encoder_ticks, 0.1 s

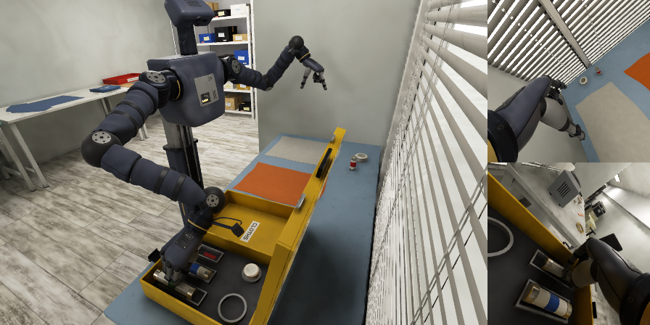R joints 58 66 -88 90 -143 97 -63, 432 -561 64, -21 -23 -95, 6 -97 22, 0, tips 16 38 122, 17 52 123, 6 44 69, -10 41 61, -21 40 55. L joints 14 66 21 121 69 -98 20, 437 426 346, 0 0 -100, -100 0 0, 72, tips 15 12 123, 15 -106 124, 6 -44 75, -10 -40 66, -21 -39 60. Torso joints 753. Base. Camera 822 -791 622, -50 72 -48, 84 54 -7
2709,2804,1048,3072,419,3155,1332,0,16,38,122,17,52,123,6,44,69,-10,41,61,-21,40,55,2208,2796,2292,3422,2834,929,2275,72,15,12,123,15,-106,124,6,-44,75,-10,-40,66,-21,-39,60,753,0,0,2048

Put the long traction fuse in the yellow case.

2709,2808,1049,3077,415,3145,1333,0,15,37,124,16,54,125,6,43,74,-10,40,66,-21,39,59,2208,2796,2292,3422,2834,929,2275,72,15,12,123,16,-106,124,6,-43,75,-10,-41,66,-21,-40,61,753,0,0,2048
